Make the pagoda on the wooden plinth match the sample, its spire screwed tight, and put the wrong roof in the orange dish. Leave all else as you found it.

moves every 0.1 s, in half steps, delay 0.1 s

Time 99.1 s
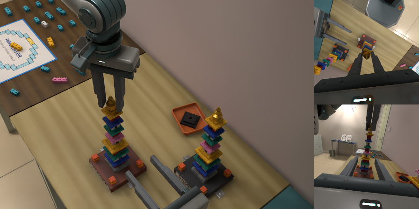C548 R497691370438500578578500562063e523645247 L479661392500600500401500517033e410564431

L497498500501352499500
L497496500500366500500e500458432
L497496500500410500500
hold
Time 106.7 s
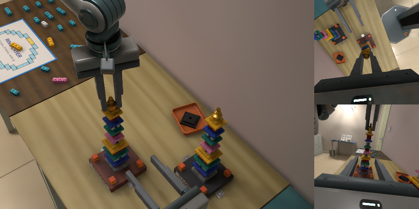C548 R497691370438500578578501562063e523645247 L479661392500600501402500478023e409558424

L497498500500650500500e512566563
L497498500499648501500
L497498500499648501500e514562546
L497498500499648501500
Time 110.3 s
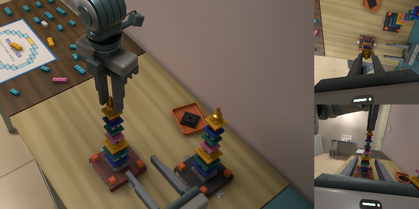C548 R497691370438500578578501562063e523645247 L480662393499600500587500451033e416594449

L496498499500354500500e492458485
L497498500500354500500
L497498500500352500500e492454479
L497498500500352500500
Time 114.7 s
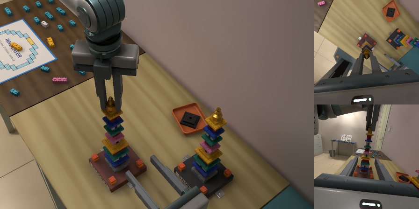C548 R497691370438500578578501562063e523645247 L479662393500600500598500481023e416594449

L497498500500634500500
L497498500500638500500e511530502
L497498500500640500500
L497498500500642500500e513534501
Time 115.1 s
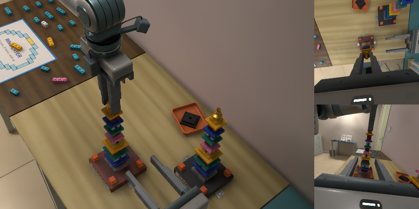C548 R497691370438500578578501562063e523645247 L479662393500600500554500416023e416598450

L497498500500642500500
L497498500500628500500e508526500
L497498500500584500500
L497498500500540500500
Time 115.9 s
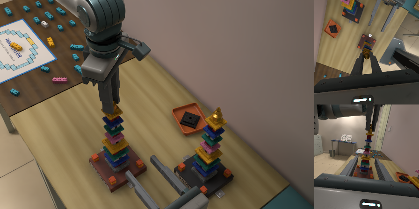C548 R497691370438500578578501562063e523645247 L479662392500600500467500406023e418604451

L497498500500406500500
L497498500500370500500e498474493
L497498500500360500500
L496498499500360500500e494464492
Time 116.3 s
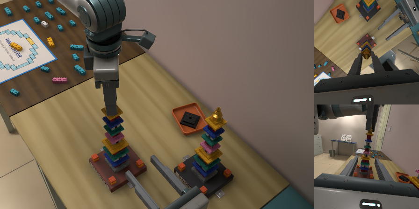C548 R497691370438500578578501562063e523645247 L480662393500600500520500402033e418602450

L496498499500360500500
L497498500500360500500
L497498500500358500500e494464489
L497498500500356500500
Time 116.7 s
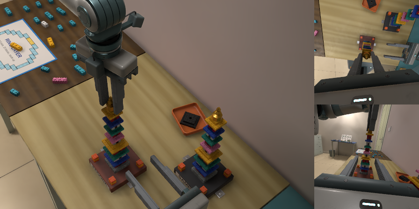C548 R497691370438500578578501562063e523645247 L480662392500600500587500450033e416596449

L497498500500354500500e494460486
L496498499500354500500
L497498500500352500500e494456480
L497498500500352500500
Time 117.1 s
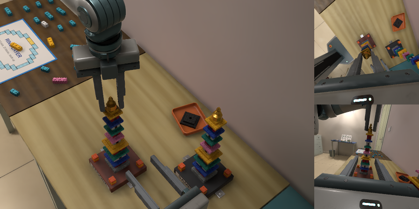C548 R497691370438500578578501562063e523645247 L480662392500600500594500535033e414589447

L497498500500352500500e492450476
L497498500500352500500
L496498502500352500500e492450471
L496498502500382500500
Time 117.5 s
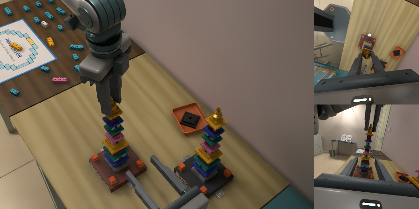C548 R497691370438500578578501562063e523645247 L480662392500600500531500595033e413580444

L497496500500430500500
hold
hold
hold
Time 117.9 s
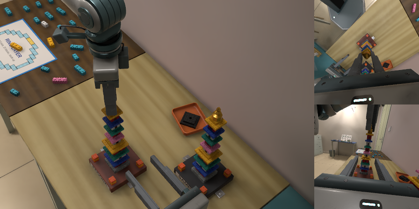C548 R497691370438500578578501562063e523645247 L480662392500600500490500599033e412575440

L497498500500508500480
L496498499500548500500
L497498500500596500500e509538519
L497498500499630499500
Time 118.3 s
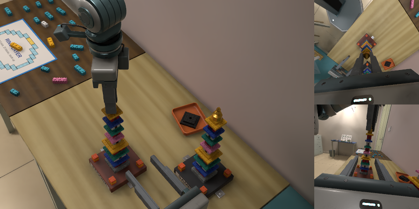C548 R497691370438500578578501562063e523645247 L480662392500600500505500600023e412576441

L497498500499642499500e512550525
L497498500500642500500
L497498500500644500500e513548518
L497498500500644500500
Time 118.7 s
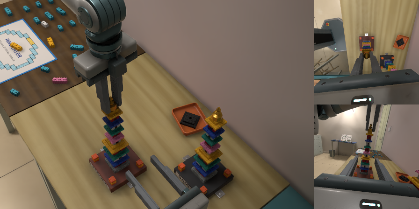C548 R497691370438500578578500562063e523645247 L480662392500600500577500563023e413584445

L497498500500640500500e512544514
L497498500500476500500
hold
hold
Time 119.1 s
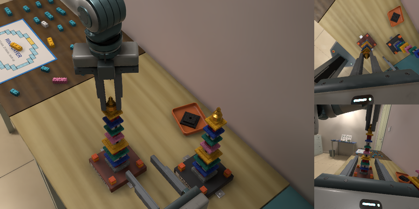C548 R497691370438500578578501562063e523645247 L479662392499600500599501516023e415590448

hold
hold
L497498500501536499500e503508500
L497498500501574499500
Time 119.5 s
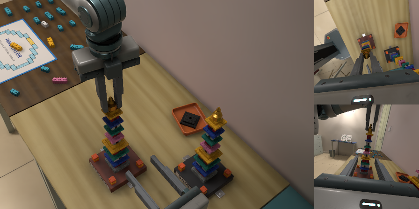C548 R497691370438500578578501562063e523645247 L480662392500600500590501544023e414588447

L497498500501590499500
L497498500500580497500e506524508
L497498500499558499500
L497498500499540499500
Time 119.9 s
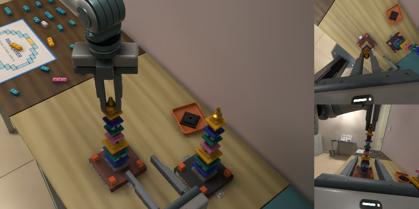C548 R497691370438500578578500562063e523645247 L479662392500600500600500498023e415591448

L497498500500524500500
hold
hold
hold
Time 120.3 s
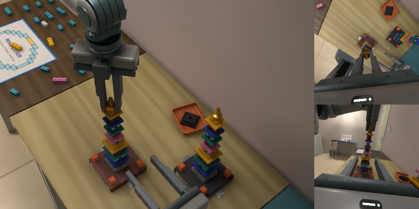C548 R497691370438500578578501562063e523645247 L479662392500600500599500485023e415593449

L497498500500502500522
hold
hold
hold
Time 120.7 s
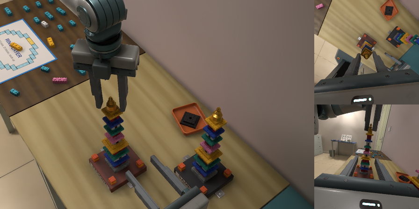C548 R497691370438500578578501562063e523645247 L480662392500600500599500485045e415593449

L497498500500502500503
L497490500
L497480500500500500508
L497460500
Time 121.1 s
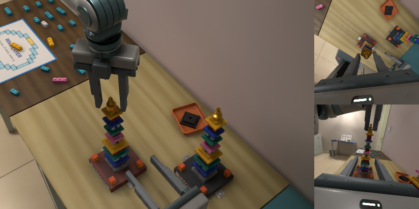C548 R497691370438500578578501562063e523645247 L480661392500600500599500484056e415593448

L496444499501500499513
L496422499e491456483
L497410500500500500508
L497410500
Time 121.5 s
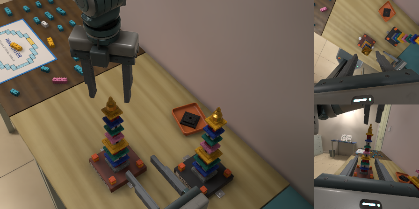C548 R497691370438500578578501562063e523645247 L479651393500600500599500484077e414588447

L496422499500500500503
L497444500
L497460500
hold
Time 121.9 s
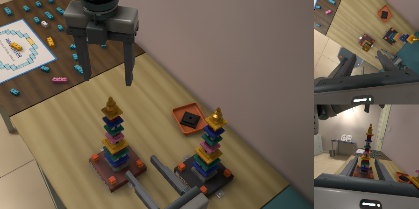C548 R497691370438500578578501562063e523645247 L479639392500600500599500484080e412581444

hold
hold
hold
hold
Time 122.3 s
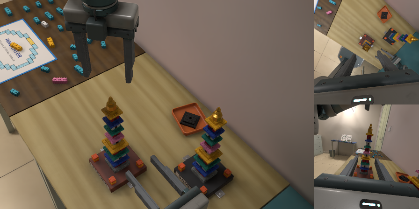C548 R497691370438500578578501562063e523645247 L480637392500600500599500484080e412580444

hold
hold
hold
hold
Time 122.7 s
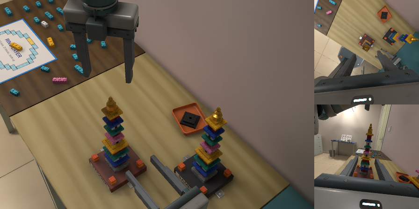C548 R497691370438500578578501562063e523645247 L480637392500600500599500484080e412580444

hold
hold
hold
hold
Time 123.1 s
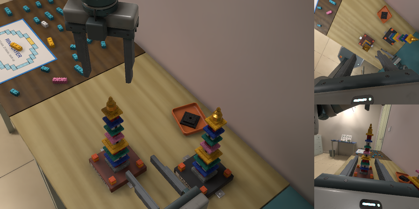C548 R497691370438500578578501562063e523645247 L480637392500600500599500484080e412580444

done
